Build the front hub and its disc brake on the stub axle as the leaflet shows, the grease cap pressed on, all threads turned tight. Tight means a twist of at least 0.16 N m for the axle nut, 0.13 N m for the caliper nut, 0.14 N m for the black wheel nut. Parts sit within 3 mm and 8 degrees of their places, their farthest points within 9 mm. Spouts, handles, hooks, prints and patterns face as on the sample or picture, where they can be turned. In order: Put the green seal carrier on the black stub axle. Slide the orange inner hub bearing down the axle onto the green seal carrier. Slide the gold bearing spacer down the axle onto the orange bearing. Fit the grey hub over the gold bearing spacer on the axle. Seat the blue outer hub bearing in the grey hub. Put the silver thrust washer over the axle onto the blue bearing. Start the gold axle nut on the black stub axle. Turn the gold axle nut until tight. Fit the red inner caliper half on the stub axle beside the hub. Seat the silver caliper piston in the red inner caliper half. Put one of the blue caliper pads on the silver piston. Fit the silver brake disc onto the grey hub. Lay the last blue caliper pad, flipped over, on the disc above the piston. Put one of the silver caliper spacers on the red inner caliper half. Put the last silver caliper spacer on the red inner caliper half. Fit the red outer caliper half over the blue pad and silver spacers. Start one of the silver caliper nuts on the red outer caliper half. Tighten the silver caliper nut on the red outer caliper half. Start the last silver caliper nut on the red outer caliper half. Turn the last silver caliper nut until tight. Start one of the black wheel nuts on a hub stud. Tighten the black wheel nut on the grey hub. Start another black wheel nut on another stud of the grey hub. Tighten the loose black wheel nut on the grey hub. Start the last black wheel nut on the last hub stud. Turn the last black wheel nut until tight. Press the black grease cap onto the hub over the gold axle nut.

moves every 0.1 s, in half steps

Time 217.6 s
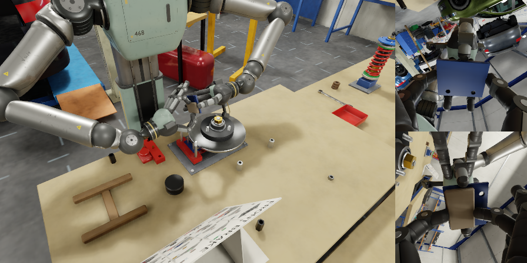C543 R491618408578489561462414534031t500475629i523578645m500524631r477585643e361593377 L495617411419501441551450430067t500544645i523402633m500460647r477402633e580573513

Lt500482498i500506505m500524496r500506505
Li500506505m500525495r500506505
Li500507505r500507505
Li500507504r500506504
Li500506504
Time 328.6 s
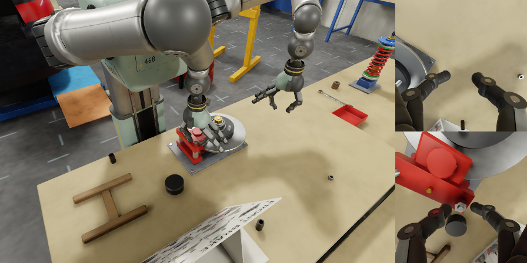C543 R495647399500600500592500462025t500478645i523602629m500520647r477602629e486530341 L575630427500600500592500461031t500525645i523398629m500477647r477397629e583538495

Rt500505500m500495500
R498500500t500506500m500495500
Rt500502499m500497499
Rt500506498i500497502m500491497r500498502
R498498500500504498500t500511495i500494505m500484493r500494505
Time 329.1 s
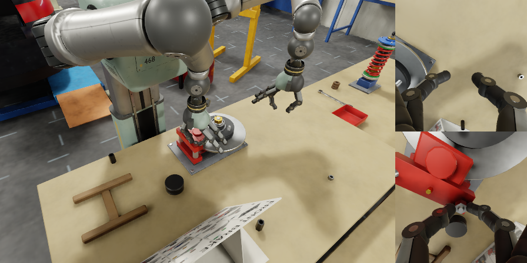C543 R495648399500600500592500461013t500483645i523601631m500514646r477602630e486530341 L575630427500600500592500461031t500525645i523398629m500477647r477397629e583538495

R498498500500514498500t500518492i500494505m500474487
R498498500500526500500t500522489i500494505m500469482r500494505
R498498500500532500500i500494505m500470483r500494505
R498498500500530500500t500522490i500493505m500469483r500493505
R498498500500518500500i500493504r500493505
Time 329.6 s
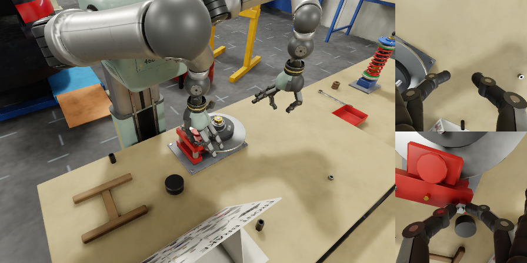C543 R495648399500600500581500442011t500485644i523591638m500513646r477591638e486531341 L575630427500600500592500461031t500525645i523398629m500477647r477397629e583538495

R498498500500508500500i500493504
Ri500493504r500495503
Ri500493504m500469482
Rt500516493i500496502m500476488r500498501 L498500498t500499500m500501500
Rt500506498i500501499m500491497r500502499 L504504492500496500500t500498500m500504499r500501501
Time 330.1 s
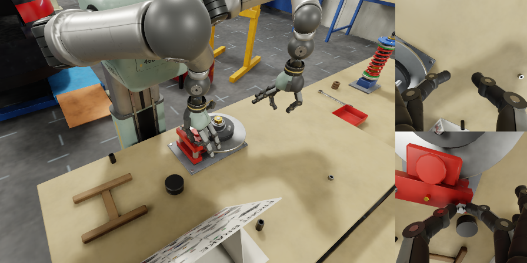C543 R495647399500600500580500441011t500485644i523582643m500513646r477586642e486531340 L575630427500600500592500461030t500525645i523398629m500477647r477397629e583538495

R498496498t500499500i500505497m500500501 L514510484500490500500t500494498i500502502m500510497r500504503
Rm500501500r500502499 L529520469500482500500t500499500i500500499m500502500r500500501
R498498500t500500499 L543530453500474500500m500497501
Rt500500499m500501499 L555540439500466498500t500502501i500498498
Rt500498499m500502499 L562546432500462498500i500498498m500497501
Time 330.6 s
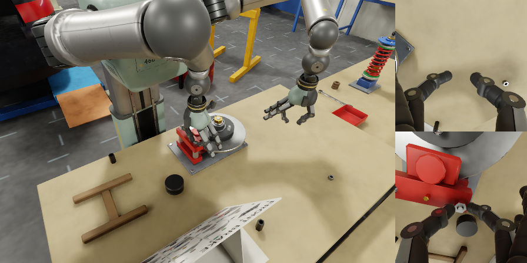C543 R495647399500600500580500440016t500482644i523587640m500515646r477589640e486531340 L587639415500600501599500484027t500523644i523400632m500479646r477398629e587538483

Rt500494500i500505497m500506500r500505497 L566550428498460498500e514510414
Rt500493500i500509494r500507494 L568548428498460498500e510516414
R496486500t500495501i500512492r500510492e496486500 L568548426498458498500e508540418
R496472496500504498500t500498500m500502500e488474494 L566548428498458498500e506552418
R491458478500522498500i500507495e469466475 L566550428498460500500i500497498e498546410
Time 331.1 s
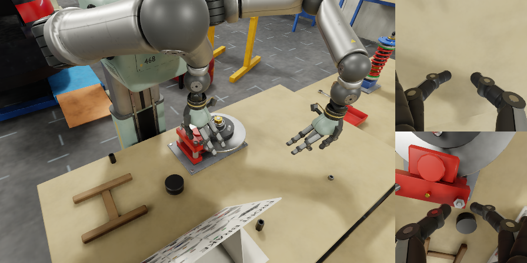C543 R495643398501600500578499438028t500476645i523599632m500521646r477596635e485528340 L606653395500600501598500522028t500523645i523401633m500478647r477398629e589545460

R487450458500544500500m500501500r500504497 L564548428498460498500
R487454438500562500500i500502498r500504497 L558542435498464498500i500496496
R484464428500572500500r500504497 L547534445498470498500
R482470428500574500500i500502498r500504496 L533522463500478498500i500498498
R482472428500576500500i500503497r500504497 L520512480500486498500
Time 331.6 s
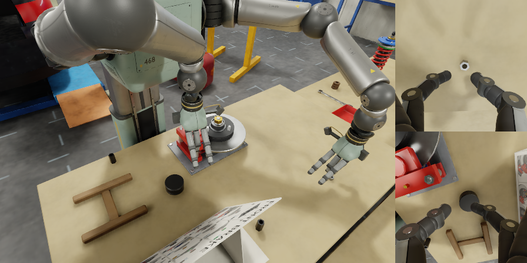C543 R492633380500600500528500404028t500476644i523600632m500522646r477600631e468521325 L620663381500600500588500548028t500523645i523398629m500478647r477398629e586556438

R482472428500576500500 L508504492
R482472428500576500500e417484456
R478472428498576500500
R476470429498576500500i500504497
R474472431500576500500
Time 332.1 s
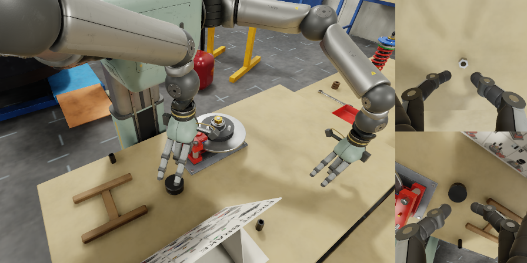C543 R487625360501600500457500410028t500476644i523602630m500522646r477602629e445517313 L621663380500600500587500549028t500523645i523397629m500478647r477398629e585557437

R472472431500576500500i500502498
R468472431498576500500
R466470435500576500500e416496488 L498498502
R466472437500574500500
R464472437498576500500
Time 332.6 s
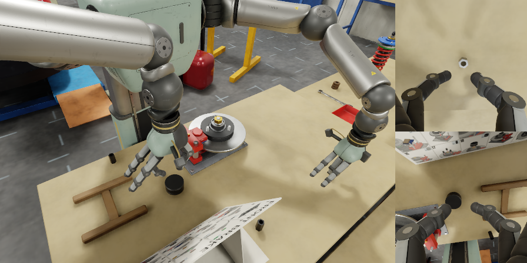C543 R479618344501600500411501454028t500476644i523603629m500522646r477602629e421517308 L621663380500600500587500549028t500523645i523397629m500478647r477398629e585557437

R462472437498576502500
R460470437500576500500
R460472437500576500500e428508504
R458472437498576500500e438494513
R459470439498576502500e440490515
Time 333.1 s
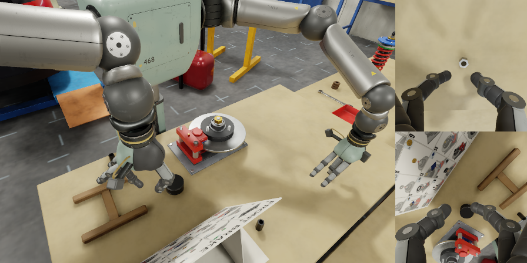C543 R468610324501600500405501532028t500476644i523603629m500522646r477602629e399519309 L621663380500600500587500549028t500523645i523397629m500478647r477398629e585557437

R457470441498576502500e446502513
R457472443498576500500e450506513
R457472441500576500500e454498517
R457472441500574500500e462500515
R459472445498570502500e468508509
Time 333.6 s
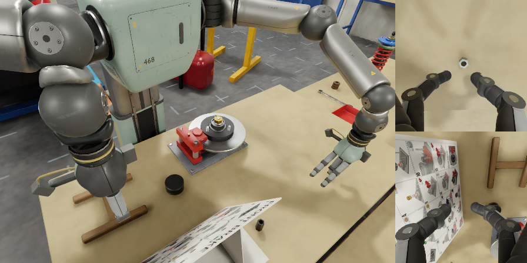C543 R456602307501600500449500586028t500476644i523603629m500522646r477602629e384520313 L621663380500600500587500549028t500523645i523397629m500478647r477398629e585557437

R467478461498552502500e482504506
R477486475500534502500e490494506
R490492490498516500500e500492504
R498496500498506500500
hold
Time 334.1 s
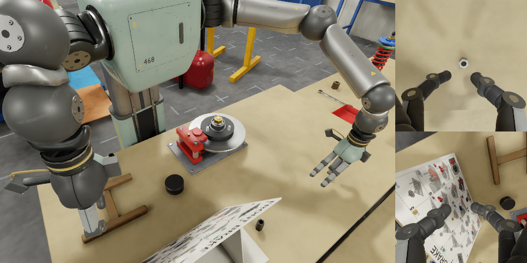C543 R452600302501600500470500595028t500476644i523603629m500522646r477602629e380521315 L621663380500600500587500549028t500523645i523397629m500478647r477398629e585557437

hold
R498500502
hold
L498500502500492500500
L500502504500480500500
L500506506500468500500
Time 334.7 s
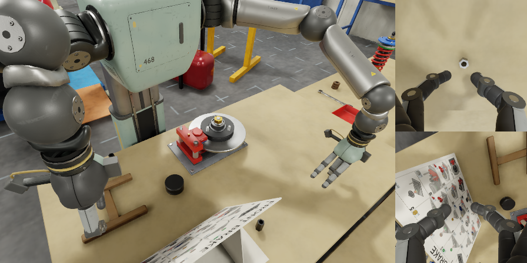C543 R452600302500600500470500595028t500476644i523603629m500522646r477602629e380521315 L621664380500600500584500555028t500523645i523397629m500478647r477398629e585558436

L502510508500458500500
L500516508500464500500
L498522506498478500500
L498528504500490500500
L500530502
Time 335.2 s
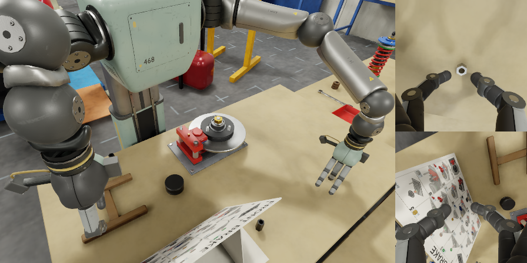C543 R452600302500600500470500595028t500476644i523603629m500522646r477602629e380521315 L622669382500600500567500575028t500523645i523397629m500478647r477398629e585563436

L498526500
L498520502
L498510502t500497500m500504500
Lt500494500m500507500
Lt500490500m500510500
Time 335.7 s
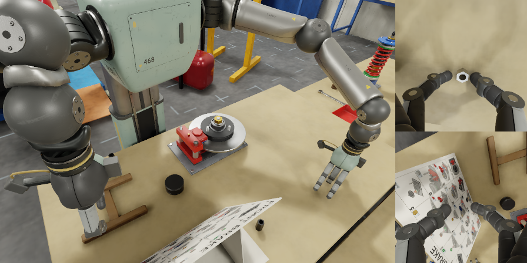C543 R452600302500600500470500595028t500476644i523603629m500522646r477602629e380521315 L621674381500600500567500575023t500521645i523397629m500481647r477398629e584566435

Lt500496500m500506500
R500498502 Lt500495500m500505500
Lt500498499i500501501m500505498
Lt500493497i500504504m500512495r500504504
Lt500489495i500506505m500519491r500506505
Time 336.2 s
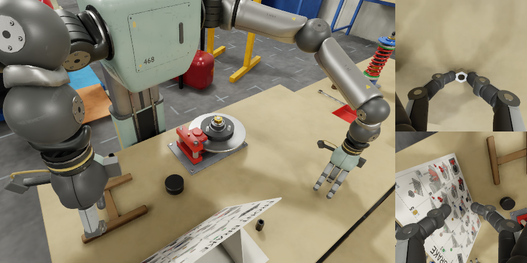C543 R452600302500600500470500595028t500476644i523603629m500522646r477602629e380521315 L621674381500600500567500574013t500517645i523398629m500486647r477398629e584566435

L498498502t500488495i500506505m500519491r500506505
L498492502t500488495i500506505r500506505
L498486502i500506505r500506505
L498480502i500507505r500507505
L490472504
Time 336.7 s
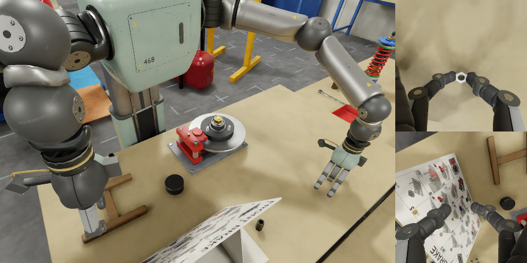C543 R452600302500600500470500595028t500476644i523603629m500522646r477602629e380521315 L621672381500600500567500574011t500516644i523408638m500487646r477408638e584565436

L476462505
L452460507500498498500i500504503r500504502e513468532
L424466510i500505503r500504502e513472540
L402472510500496500500i500503502r500505503e509480540
L388474509i500500499r500505503e507488532
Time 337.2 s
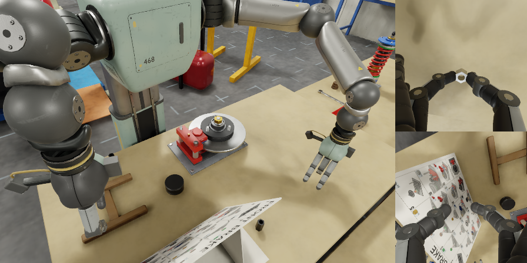C543 R452600302500600500470500595028t500476644i523603629m500522646r477602629e380520315 L606663383501600500565500576011t500516644i523415642m500487646r477415642e588557446

Re506500498 L380476509500496500500i500501500e505492522
Re504500498 L378474509500496500500e502492512
L380474511500496502500i500505502r500501500e502492500
L380474509500496502500
L380474509500496500500i500505502r500501500e495490476
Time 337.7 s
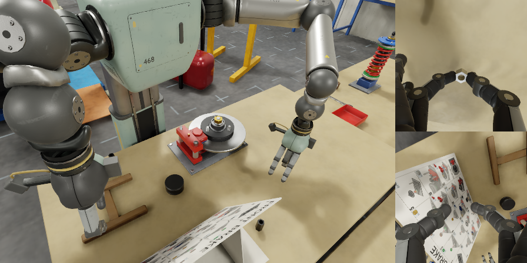C543 R452600302500600500470500595028t500476644i523603629m500522646r477602629e380521315 L573656384500600500562500578011t500516644i523419643m500487646r477419644e588555449

Re504500498 L380476509500496500500i500504502r500502501e491476462
L382474511500496500500e485470448
L382474509500496502500r500503501e481462440
L380474509500496502500e474472431
L380474509500496502500e466472423
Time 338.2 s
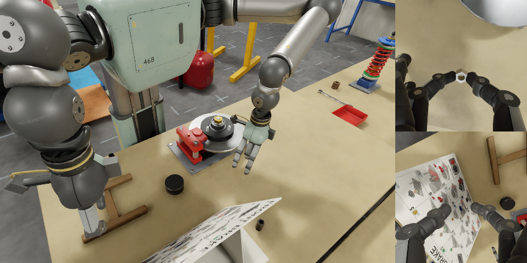C543 R452600302500600500470500595028t500476644i523603629m500522646r477602629e380521315 L540649386501600500559500580011t500516644i523422645m500487646r477422645e584547435

L380476511500496500500e458468415
L382474511500494500500e448474411
L380474509e442484411
L380474509498496502500e424466410
L386476509498496502500e414462414
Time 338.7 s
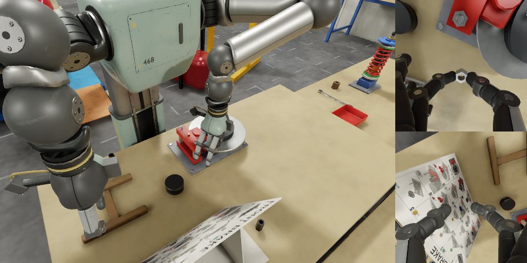C543 R452600302500600500470500595028t500476644i523603629m500522646r477602629e380521315 L507643388501600500556500583011t500516644i523422645m500487646r477423645e568539410

L394478509500496502500e418476426
L410482508500496502500e435494444
L428484508500496500500
L448486505
L466490505
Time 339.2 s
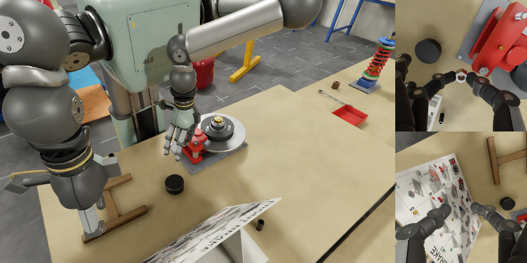C543 R452600302500600500470500595028t500476644i523603629m500522646r477602629e381521315 L485638390501600500554499584011t500516644i523422645m500487646r477423645e549535395

L482496504500500502500
hold
hold
hold
hold
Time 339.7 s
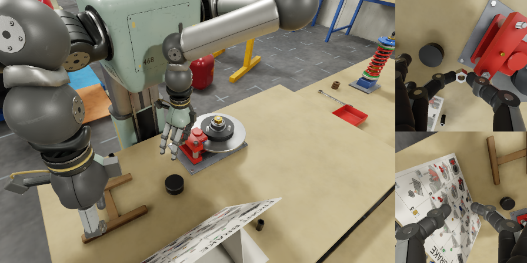C543 R452600302500600500470500595028t500476644i523603629m500522646r477602629e381521315 L482638390500600500554500584011t500516644i523422645m500487646r477423645e548536394

hold
L500500504
hold
L502498504
hold
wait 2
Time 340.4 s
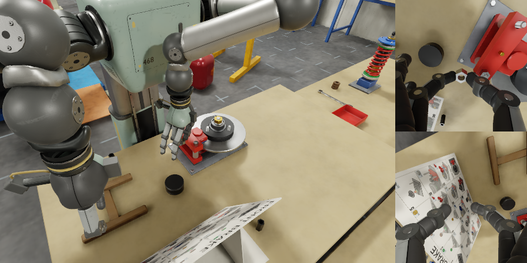C543 R452600302500600500470500595028t500476644i523603629m500522646r477602629e380521315 L483638390500600500554500584011t500516644i523422645m500487646r477423645e548536394

B498499507
B495497519
B492495533
B489494545
B487492556
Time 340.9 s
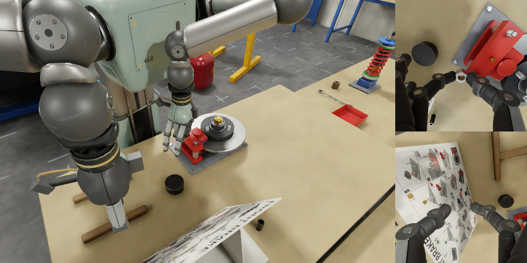C543 R463600305501600500459500591028t500476644i523603629m500522646r477602629e388521310 L484638395500600501544500590011t500516644i523422645m500487646r477423645e548536404

B484490565
B483489571
B482489573
B482489575
B482489574
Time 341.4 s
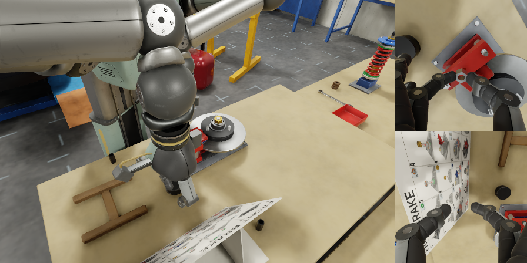C543 R488600316500600500436500577028t500476644i523603629m500522646r477602629e414521301 L483638409500600500518500598011t500516644i523422645m500487646r477423645e543536434

B484490568
B486491562
L498500502 B488492553
B490494542
B493496529
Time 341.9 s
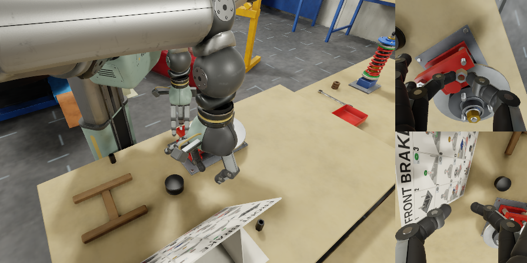C543 R504600329500600500422500563028t500476644i523603629m500522646r477602629e436521299 L481638419500600500498500600011t500516644i523422645m500487646r477423645e533536457

B496498516
hold
hold
hold
hold
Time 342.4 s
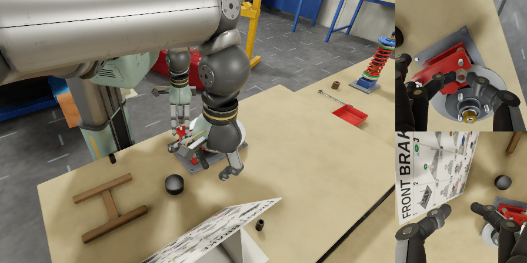C543 R505600330500600500421500561028t500476644i523603629m500522646r477602629e439521299 L480638419500600500496500600011t500516644i523422645m500487646r477423645e532536460

hold
L494500500500498500500
L492504498
L492510498498498500500
L494516500
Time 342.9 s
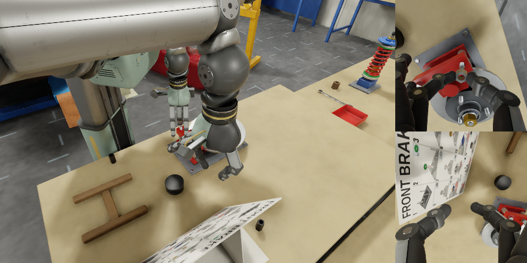C543 R505600330500600500421500561028t500476644i523603629m500522646r477602629e439521299 L479640419500600500495500600011t500516644i523422645m500487646r477423645e532537458

L496516502
L498512502
hold
hold
hold
L500504504
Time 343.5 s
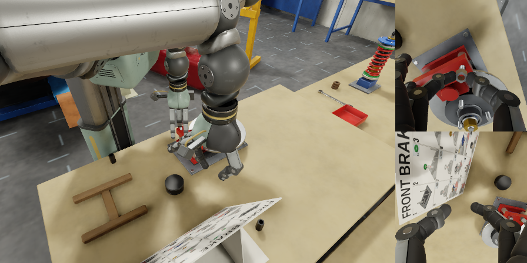C543 R505600330500600500421500561028t500476644i523603629m500522646r477602629e439521299 L479642419500600500495500600011t500516644i523422645m500487646r477423645e532539457

L502508506
L502510506
L500512504
L498514502
L496514502
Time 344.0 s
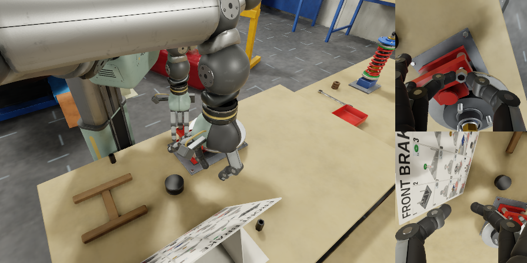C543 R505600330500600500421500561028t500476644i523603629m500522646r477602629e439521299 L479646419500600500495500600011t500516644i523422645m500487646r477423645e532541457

L496512502
L498512504
hold
hold
L496500502500544500500
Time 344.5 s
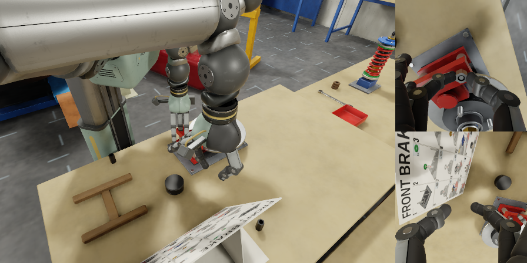C543 R505600330500600500421500561028t500476644i523603629m500522646r477602629e439521299 L480647419500600500499500600011t500516644i523422645m500487646r477423645e532543457

L496500502502590500500e494484492
L496500502502608500500
L496500504502610500500
L496500504502608500500e494482494
L496500504502608500500
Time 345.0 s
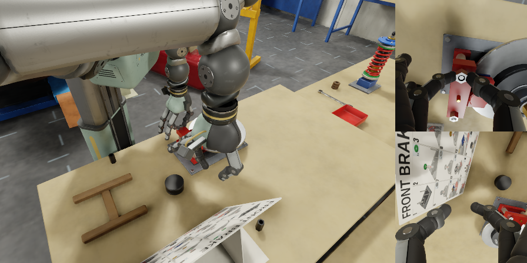C543 R505600330500600500421500561028t500476644i523603629m500522646r477602629e439521299 L479647419500600500583500556011t500516644i523422645m500487646r477423645e530539455

L496500504502608500500
L496500504500608500500t500488495m500518493e492482494
L498500504500608502500
L498500504502608502500
L498500504502608500500e492482492
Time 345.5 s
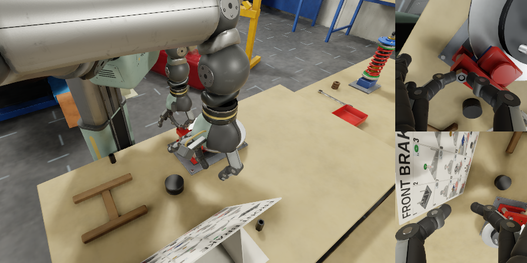C543 R505600330500600500421500561028t500476644i523603629m500522646r477602629e439521299 L479647419500600500591500459011t500516644i523422645m500487646r477423645e529534454

L498500504502606500500
L498502504502608500500
L498502504500608500500e490482494
L498500504500608500500
L498500504502606500500
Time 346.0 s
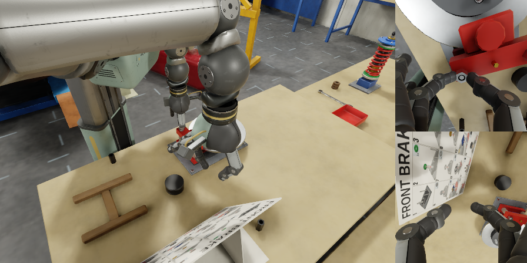C543 R505600330500600500421500561028t500476644i523603629m500522646r477602629e439521299 L479647419500600500513500401011t500516644i523422645m500487646r477423645e526529452

L498502504502608500500
L498502504502608502500e490482494
L498500504502608502500
L498500504500604500500t500490497m500513495e506508504
L498502504500578500500t500497499m500505499
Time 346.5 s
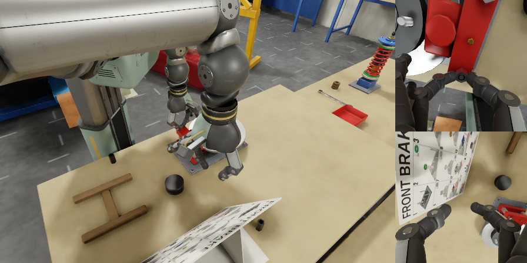C543 R505600330500600500421500561028t500476644i523603629m500522646r477602629e439521299 L479647419501600500426500433012t500516644i523423645m500487646r477423645e524526450

L498502504500544502500t500501500m500501500
L498500504500520500500m500499500
L498500502500498500500t500501500
L498498502500454500500
L498496502498412498500t500503499m500497499
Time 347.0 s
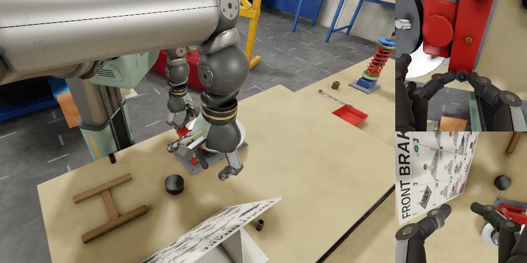C543 R505600330500600500421500561028t500476644i523603629m500522646r477602629e439521299 L479647420500600500433500426016t500518645i523423645m500485647r477423645e525527451

L498494502498394498500t500506500i500492496m500493500r500492496
L498494502498390500500t500506500i500486492m500492499r500484491
L498496500498386500500i500486492m500495500r500483490
L498498500498388498500t500501500i500487491m500498500r500484490
L498498502498388498500i500489492r500490493e506514504
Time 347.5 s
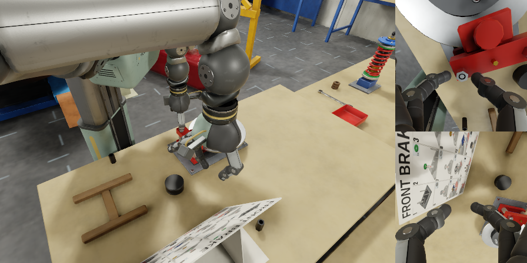C543 R505600330500600500421500561028t500476644i523603629m500522646r477602629e439521299 L479646419500600500530500405029t500524645i523406636m500478646r477403634e528532453

L498498502498388498500i500491494r500493495
L498498502498388500500
L498500502498388500500i500497497
L500500502498388500500r500498498e506516506
L498498500498390500500i500498499
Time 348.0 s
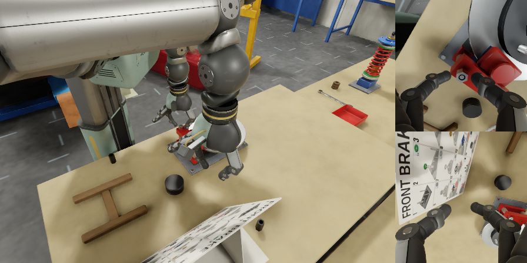C543 R505600330500600500421500561028t500476644i523603629m500522646r477602629e439521299 L479646419500600500598500478029t500524645i523399630m500477646r477399631e530537455

L498498500498388498500
L498500502500386498500
L498500502500388500500
L498498502498388500500e506516508
L498500502498388500500
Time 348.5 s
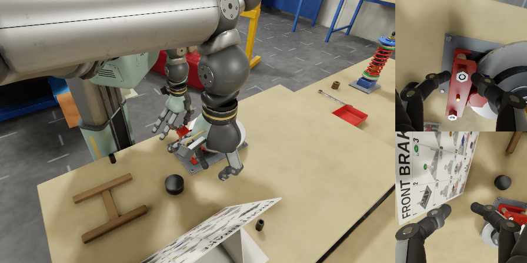C543 R505600330500600500421500561028t500476644i523603629m500522646r477602629e439521299 L479646419500600500567500574029t500524645i523397629m500477646r477399631e532542456

L500502504498390498500
L500504502498390498500e506514504
L498504502498392500500m500501500r500498498
L498502502498420500500t500496500m500504500e500498502
L498500502498454500500t500492500m500508500e492476494
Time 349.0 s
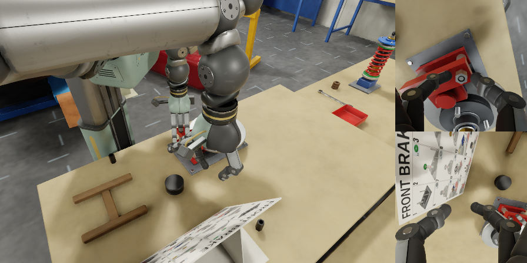C543 R505600330500600500421500561028t500476644i523603629m500522646r477602629e439521299 L479648419500600500486500599025t500522645i523397629m500480646r477400631e532545457

L498498502500480500500t500498500m500501500
L498498502500494500500t500496499i500502502m500506498r500499499
Lt500500501i500500501m500501500r500497498
Lt500496501m500503501
Lm500502501
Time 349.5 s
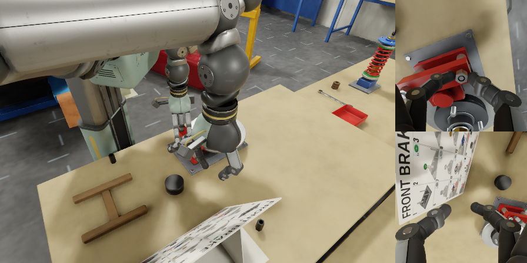C543 R505600330500600500421500561028t500476644i523603629m500522646r477602629e439521299 L479647419500600500481500598016t500518645i523398630m500484646r477399630e532542456

Lt500499500m500501500
L498500502500514500500t500495498i500501500m500507497r500501501
L498500502500554500500t500490496i500503503m500514494r500506505
L498498504502592500500t500488494i500506505m500518492e494482494
L498498504502610500500i500506505r500506505
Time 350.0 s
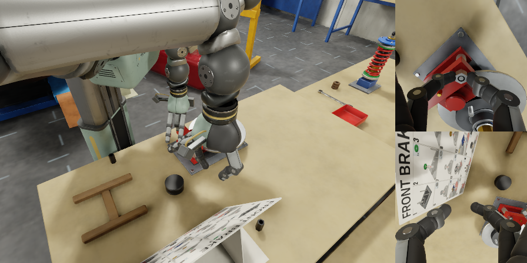C543 R505600330500600500421500561028t500476644i523603629m500522646r477602629e439521299 L479648419500600500528500596012t500516644i523403634m500486646r477403634e531541455

L498498504502610500500t500488495i500507505m500518493r500506505
L498498504500612500500r500507505e494478496
L498498504502612500500i500504502r500507505
L498498504502612500500r500506504
L498498504502612502500i500498499r500506504
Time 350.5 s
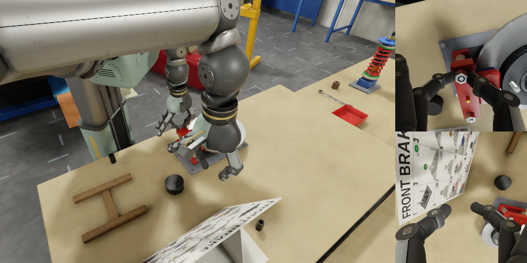C543 R505600330500600500421500561028t500476644i523603629m500522646r477602629e439521299 L479648419500600500597500524011t500516644i523415642m500487646r477412640e529536454

L498498504502612502500e494482498
L500498504502610500500
L498498504500610500500e488478492
L498498504500610500500
L500498504502612500500r500499499
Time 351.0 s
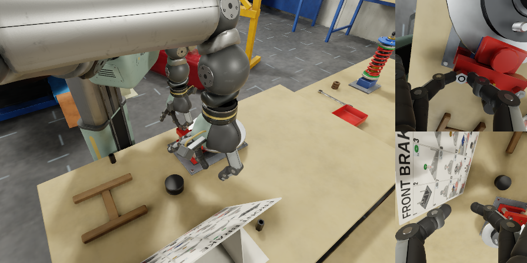C543 R505600330500600500421500561028t500476644i523603629m500522646r477602629e439521299 L479648419500600500570500429011t500516645i523412640m500487646r477415643e527531452

L500500504502612500500
L498500504502610500500r500500499e488476492
L498498504502610500500r500502501
L500498504502612500500r500504502
L498500504500610502500r500505502e500496502
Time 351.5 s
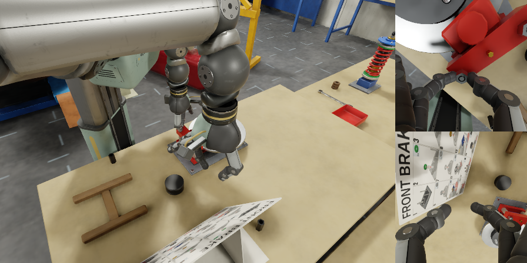C543 R505600330500600500421500561028t500476644i523603629m500522646r477602629e439521299 L480648419501600500474500403011t500516645i523411640m500487646r477417643e524526450

L498498504500610502500e508508508
L498498504502602502500t500492497m500511495r500501500
L498500504502572500500t500498499m500503499r500497499
L498500504500542500500t500501500m500499500
hold
